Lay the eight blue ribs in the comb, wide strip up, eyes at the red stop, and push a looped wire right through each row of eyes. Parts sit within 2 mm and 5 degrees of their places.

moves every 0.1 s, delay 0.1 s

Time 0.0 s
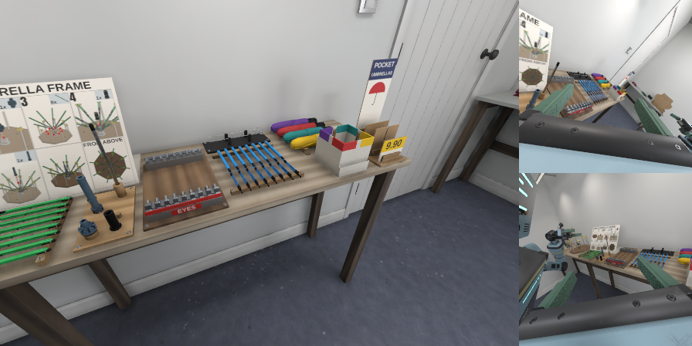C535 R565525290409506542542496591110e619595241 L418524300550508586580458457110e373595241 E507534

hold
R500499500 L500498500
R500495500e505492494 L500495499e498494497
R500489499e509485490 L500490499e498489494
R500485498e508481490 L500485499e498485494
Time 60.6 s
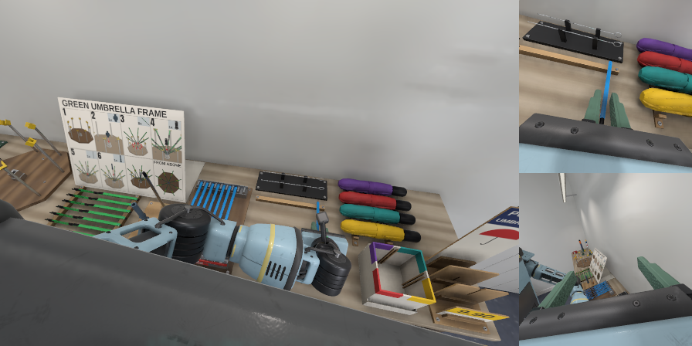C550 R579525313415506553553496585110e632583236 L543655328513562578599499484017e462603295 E514549

hold
hold
L500500500500500500483
hold
hold
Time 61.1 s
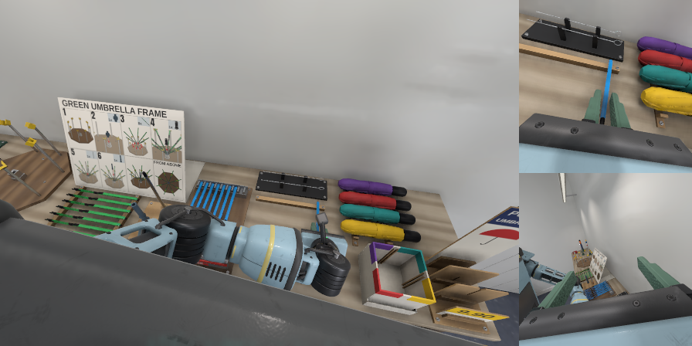C550 R579525313415506553553496585110e632583236 L543656328513562578599499484014e462603295 E514549

hold
L500494500
L500485500
L494477501
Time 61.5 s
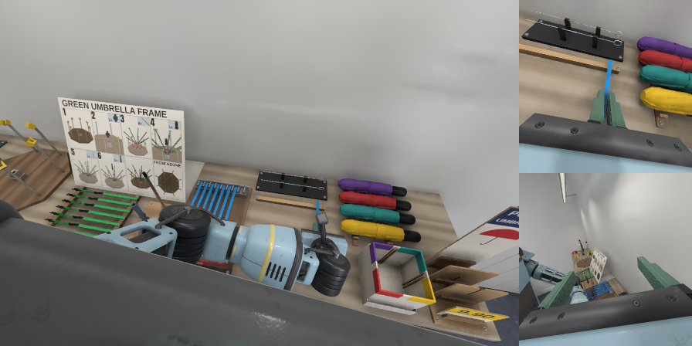C550 R579525313415506553553496585110e632583236 L543655328513562578599499484007e462602295 E514549

L483471503
L470476506
L458489508500499500500e460493515
L451498509
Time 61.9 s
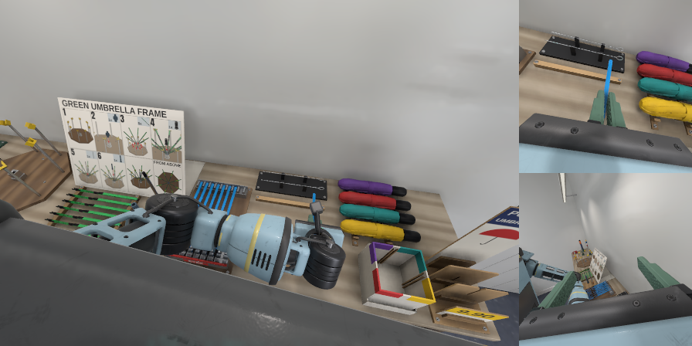C550 R579525313415506553553496585110e631583236 L536644329513562577599499484007e454600300 E514549

L450501509
L449502509
L450501509
L450500509
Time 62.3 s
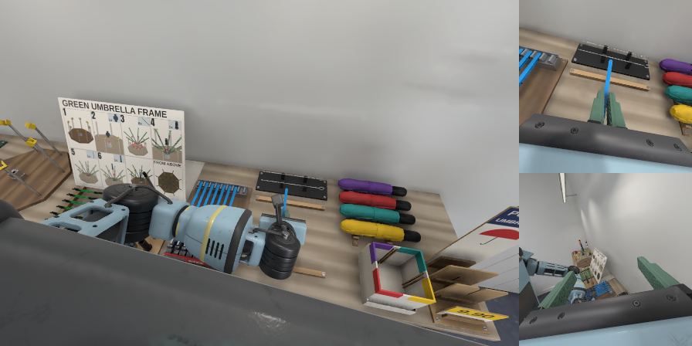C550 R579525313415506553553496585110e632583236 L514644332513562578599499484007e433597304 E514549

L450500509
L451501509
L454501508
L463503506e467486494
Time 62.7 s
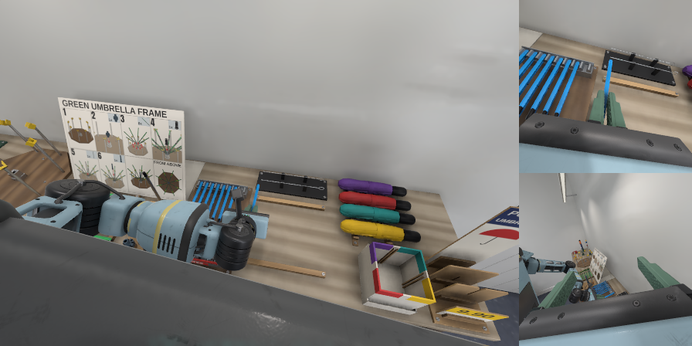C550 R579525313415506553553496585110e632583236 L492644336513562578599499484007e411592302 E514549

L477507504
L490507503
L497504501
hold
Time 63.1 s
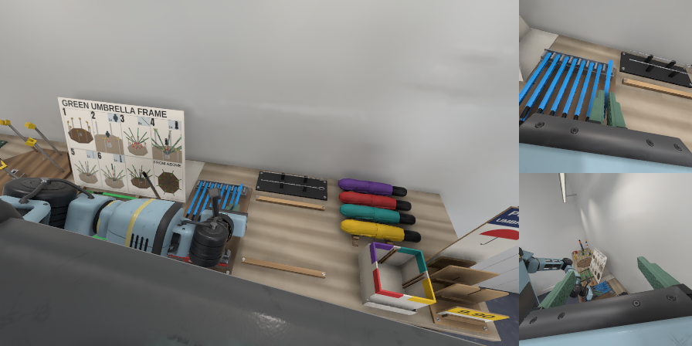C550 R579525313415506553553496585110e632583236 L480646337513562578599499485007e401588299 E514549

hold
L500500500
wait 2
L500505500
L500511501
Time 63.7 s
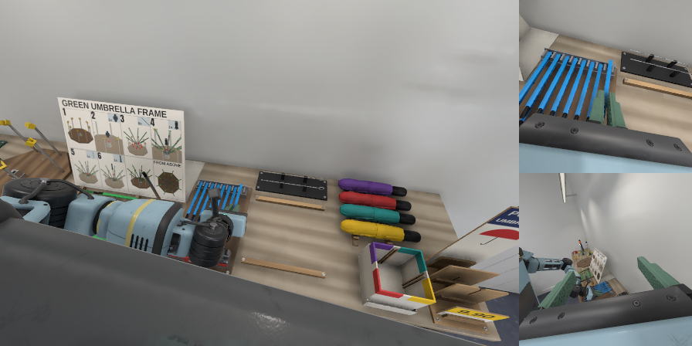C550 R579525313415506553553496585110e632583236 L480646337513562578599499485007e400588299 E514549

L500513500
L500510500
L500505500
L499502500
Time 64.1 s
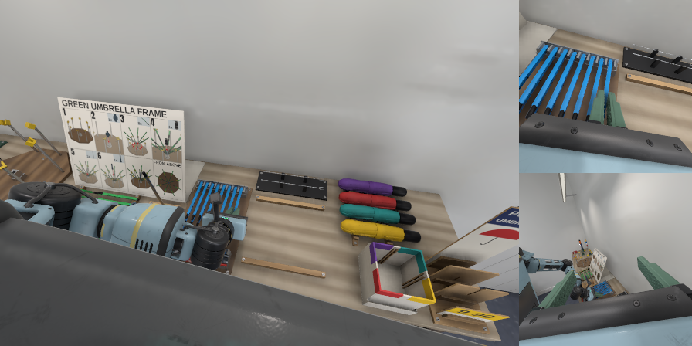C550 R579525313415506553553496585110e632583236 L480651337513562578599499485007e401590298 E514549

hold
hold
R500500500500500500460 L501500500500500500510
R500500500500500500460 L501499500500500500506
R500500500500500500460 L500491500
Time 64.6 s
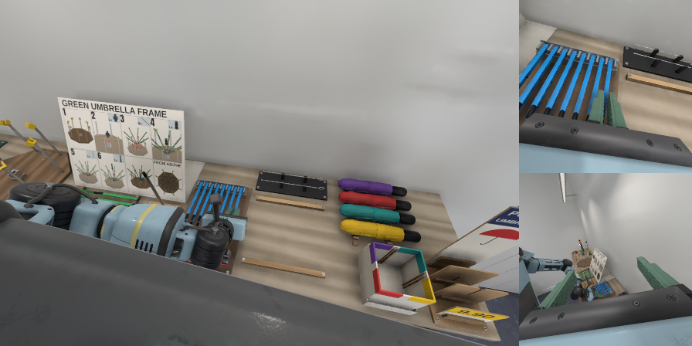C550 R579525313415506553553496585102e632583236 L480651337513562578599499484014e401590298 E514549

R500500500500500500460 L500483500500501500500
R500500500500500500460 L500484500500506500500
R500500500500500500460 L499490500499512500500
R500500500500500500472 L499496500499515500500
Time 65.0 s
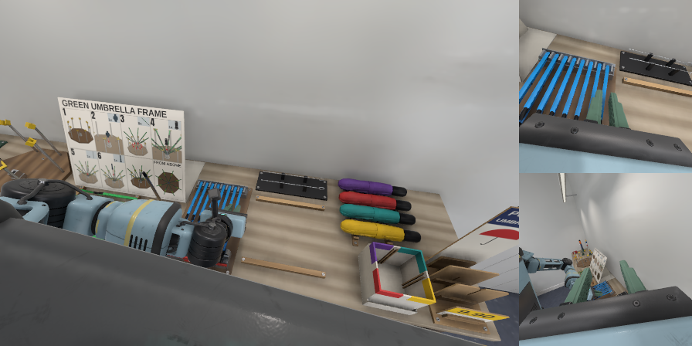C550 R579525313415506553553496585044e632583236 L480646337516562577598499481013e399587299 E514549

L499499500499516500500
L499501499499517500500
R500500500 L499501499499517500500
L498501498499517501500
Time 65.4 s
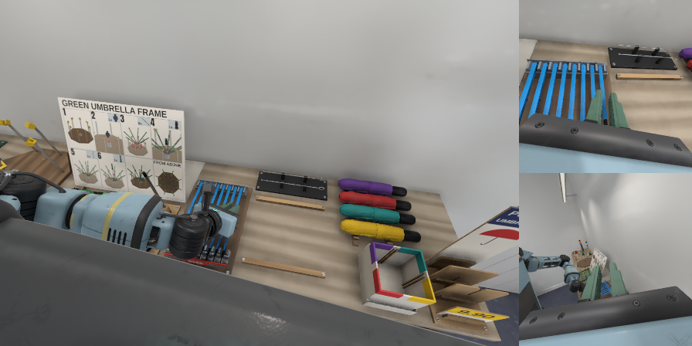C550 R579525313415506553553496585016e632583236 L480645337534563570591498458013e391580297 E514549

L498501498499517501500
L498501499499517500500
L498502499499517500500
L498501498499517501500
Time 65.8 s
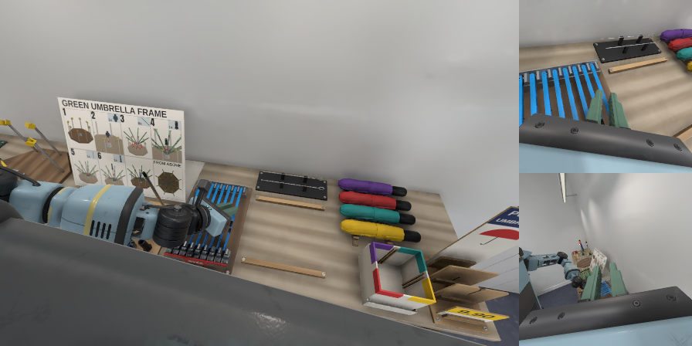C550 R579525313415506553553496585016e632583236 L479645336550564558577498436013e385574295 E514549

L498501497499517501500
L498501498499516500500
L498501498499514500500
L499501499499509500500
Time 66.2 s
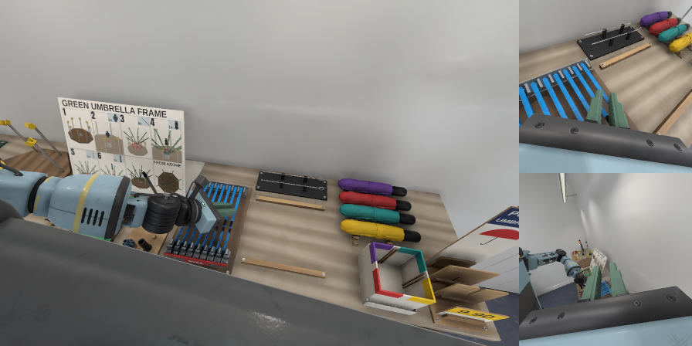C550 R579525313415506553553496585016e632583236 L478646335563565543558498419013e382567295 E514549

hold
L500500500
hold
hold
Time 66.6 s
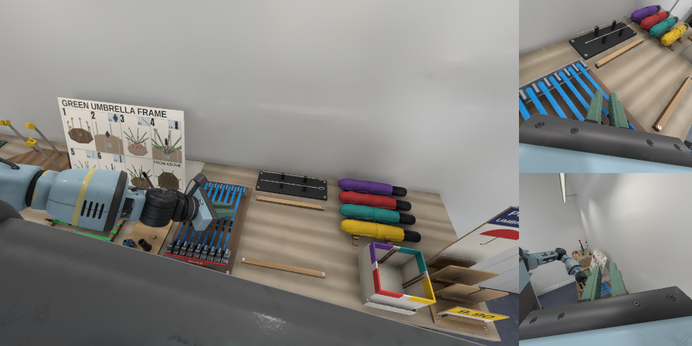C550 R579525313415506553553496585016e632583236 L478646335566565537551497414013e382565296 E514549

hold
R499501501
R497505503499500498500
R494513507499501496500
R490522512498502494500
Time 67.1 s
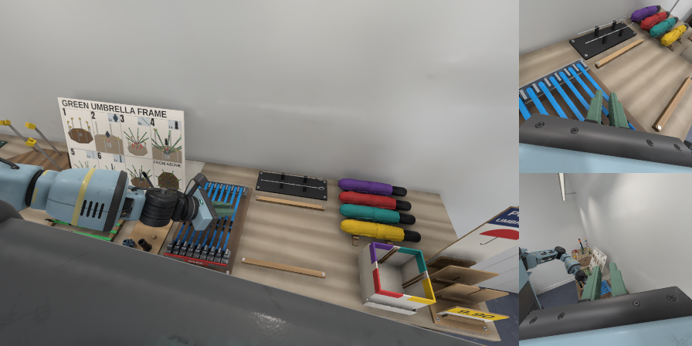C550 R578527314416508553553496585016e632583236 L478646335566565538552497414013e382565296 E514549

R485532516497502491500
R481539517497502488500
R479547518497501485500
R478554517497501483500
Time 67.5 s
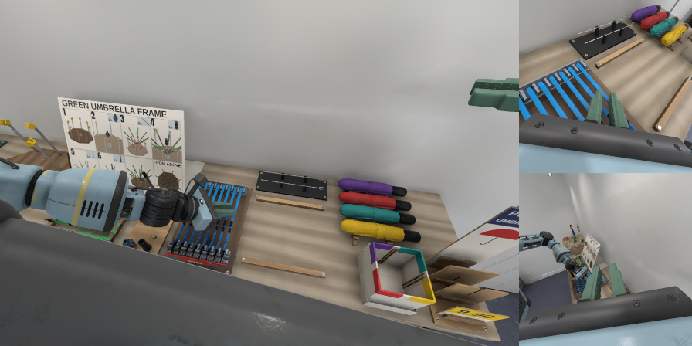C550 R571542321420523555554491583016e631584237 L478646335566565537552497414013e382565296 E514549

R476558514498500482500e497502503
R475562510498499481500e498502502
R477563506499498480500e497503503
R477563502500497480500e497504503
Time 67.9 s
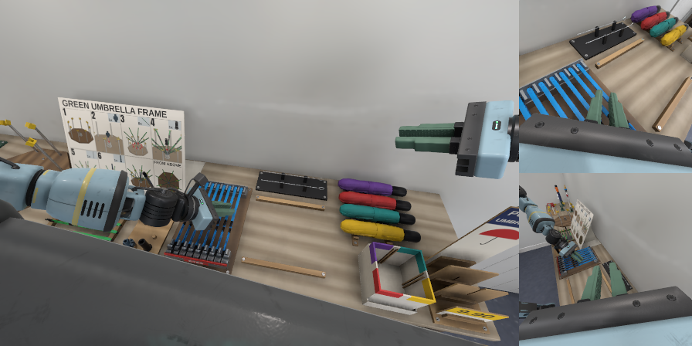C550 R560569327429546553549478584016e629585239 L478646335566565538552497414013e382565296 E514549

R479560498501496480500e497503503
R481556494502494481500e497503502
R482550491502493483500e497503502
R484544489502494485500e497503502
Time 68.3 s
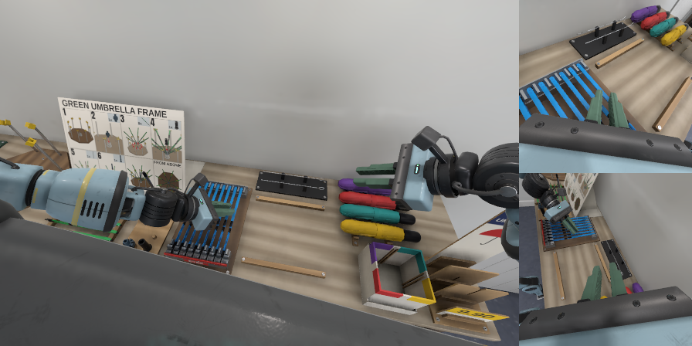C550 R551595325442564550534463587016e628587240 L478646335566565538552497414013e382565296 E514549

R487538489502494487500e498503501
R490531489502494489500e498503501
R492523491502495491500e499502501
R494516493501496494500e499501501
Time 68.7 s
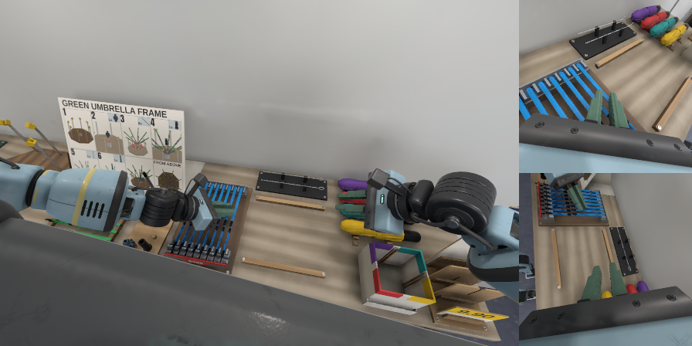C550 R546611320450572548518455587016e626588241 L478646335566565537552497414013e382565296 E514549

R497509496501498497500
hold
R500501499
hold
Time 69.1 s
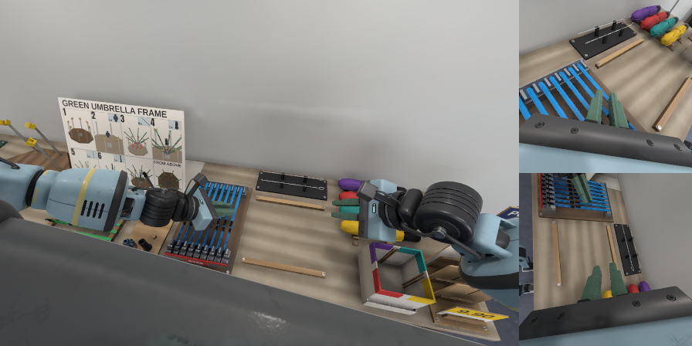C550 R545614319452574548514453587016e626589241 L478646335566565538552497414013e382565296 E514549

hold
R501505508 L500500500500500500508
R503512517
R505520528
R506526536 L500501500
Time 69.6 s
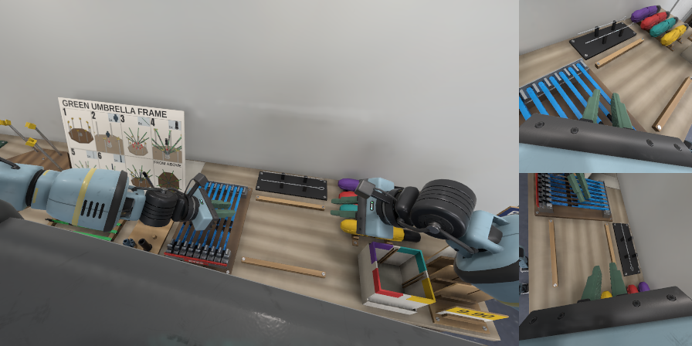C550 R545617322452574547514453587016e625590242 L478646335566565538552497414021e382565296 E514549

R507529541 L501505500
R508529542 L501509500
R508530542501501499500 L500510499500499499500
R507530540 L500508500
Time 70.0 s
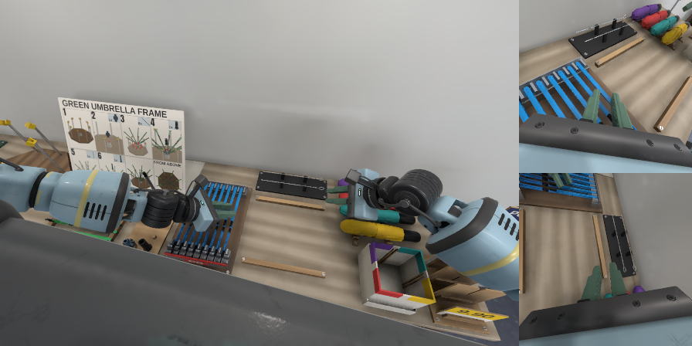C550 R548629340452574547514453587016e618593250 L478648335566565537552497414021e383567296 E514549

R507528536
R506527531500501500500 L498505499499500501500
R504522521
R502516512
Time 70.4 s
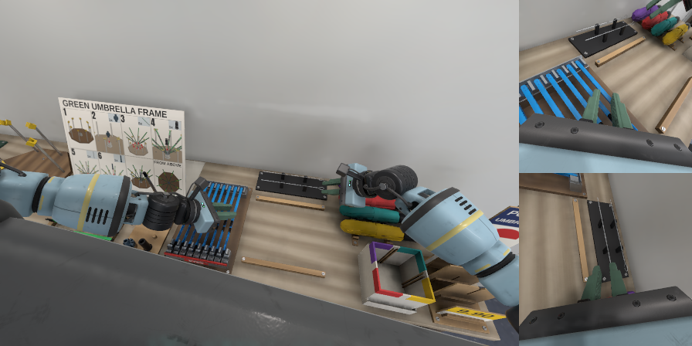C550 R551642356453574548514453587016e608595259 L478649335567564538552497415021e382569295 E514549

R501509506 L499505499
hold
hold
hold
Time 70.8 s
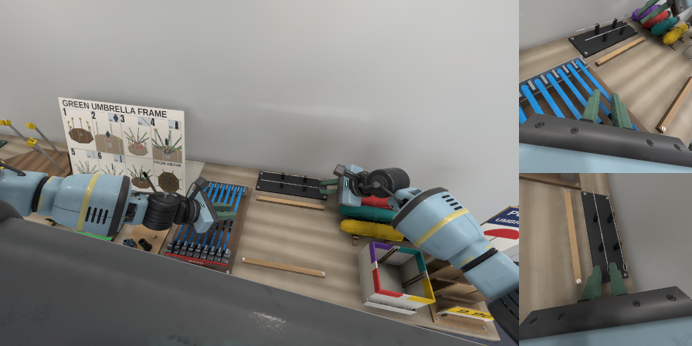C550 R552646359453574548514452587016e604596261 L478649335567564538552497415021e382569295 E514549

hold
R502504503
R503508507
R503510508501501500500
R503510507
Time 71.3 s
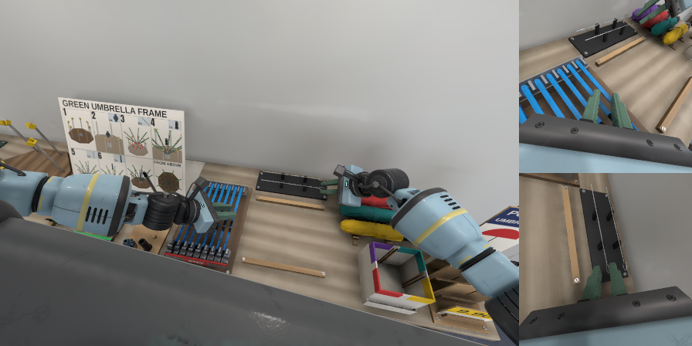C550 R552648360454574548514452587016e603597261 L478649335567564538552497415021e382569295 E514549

R502510506
R500507505
R500504503
hold
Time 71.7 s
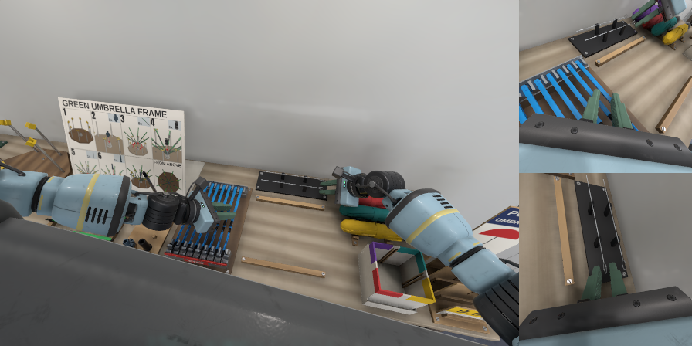C550 R553652363454574549515452586016e600597263 L478649335567564538552497415021e382569295 E514549

hold
R500500500500500500484
hold
hold
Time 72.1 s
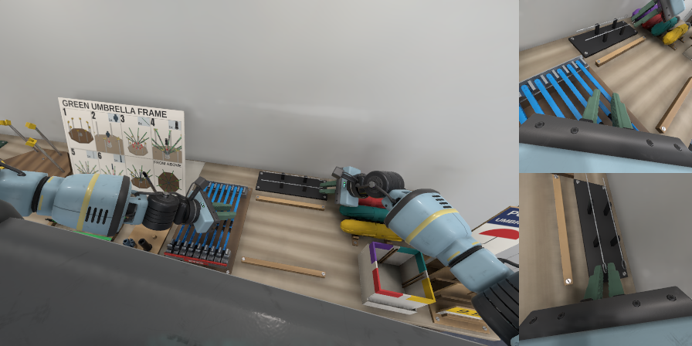C550 R553652363454574550515452586004e600597263 L478649335567564538552497415021e382569295 E514549

hold
R500500501
hold
R500498500
R499491495
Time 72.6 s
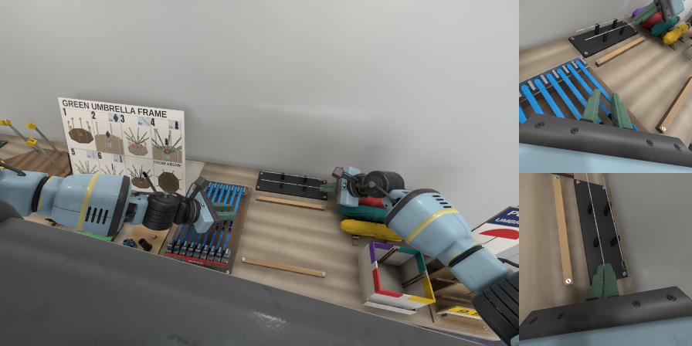C550 R553652363454574549515452586000e600597263 L478649335567564538552497415021e382569295 E514549

R497484488
R490483475500500499500
R483486462
R480491454497500500500
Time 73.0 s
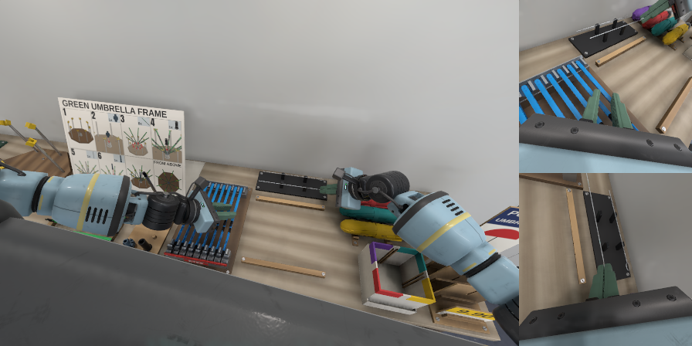C550 R550646354454574550515451586000e606597259 L478649335567564538552497415021e382569295 E514549

R481496451494500501500
R484500448491500502500
R487503446488499503500
R490505445485499503500
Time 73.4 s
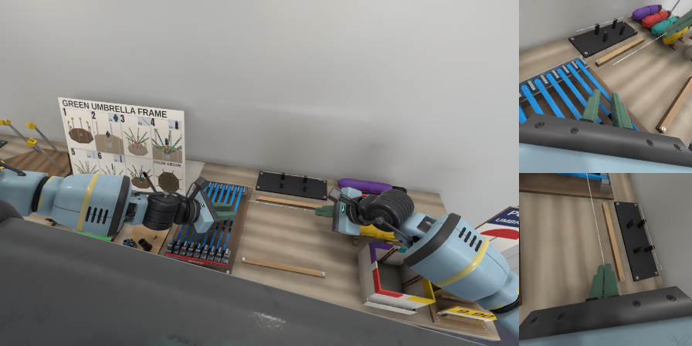C550 R543644332453578542516461590000e614599248 L478649335567564538552497415021e382569295 E514549

R492506445484500502500
R492506444483500503500
R492506445483499503500
R492506451486499503500
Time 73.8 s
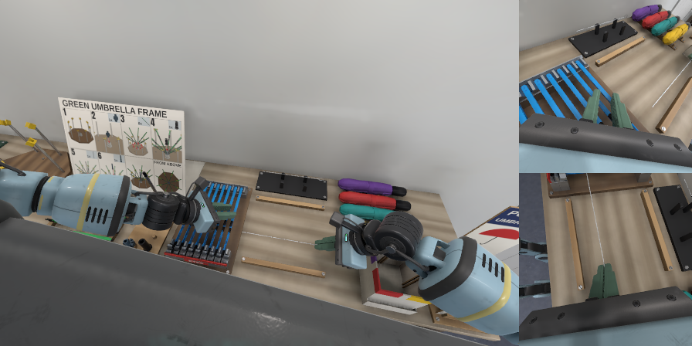C550 R539647307450584523517484597000e619599239 L478649335567564538552497415021e383569295 E514549

R492507459489499502500
R493510473493500501500
R493511485
R495507494
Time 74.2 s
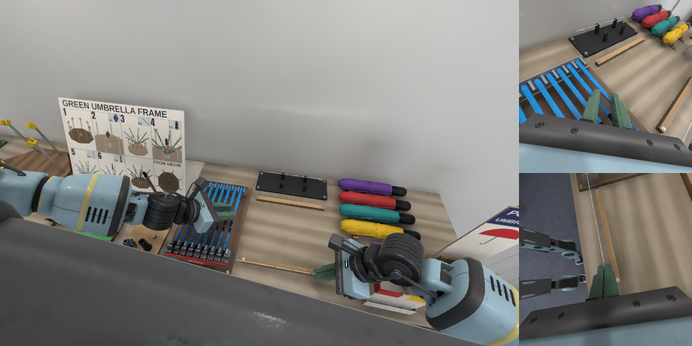C550 R536651291448585511517498598000e621600233 L478649335567564538552497415021e382569296 E514549

R498502499499499500500
hold
R500500501500500500500
hold
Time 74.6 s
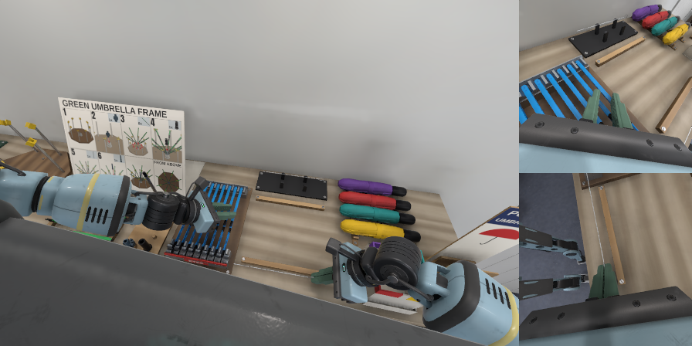C550 R536652290448585510516498599000e620601232 L478649335567564538552497415021e382569295 E514549

hold
R495502501
R490504502500500501500
R489504502
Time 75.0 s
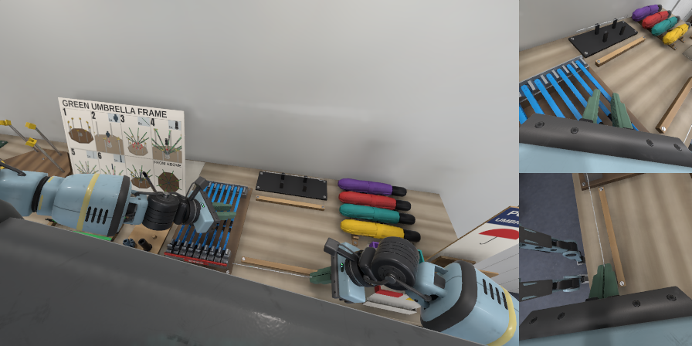C550 R534652291448585510516498599000e620601233 L478649335567564538552497415021e382569295 E514549

R490503502500501500500
R490502502500501499500
R491501502500500498500
R491499502
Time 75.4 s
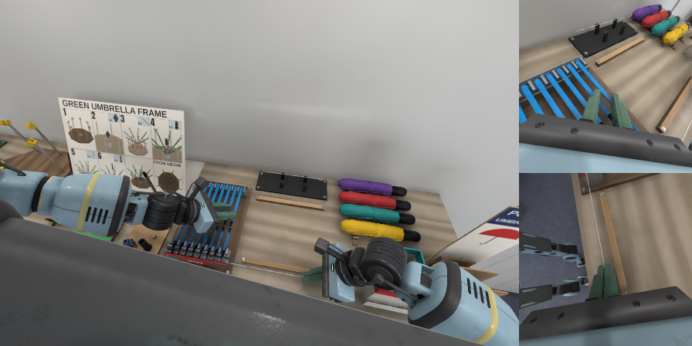C550 R529653291448585511517498598000e616604234 L478649335567564538552497415021e382569295 E514549

R491499502
R490500502
R489500503
R486499503
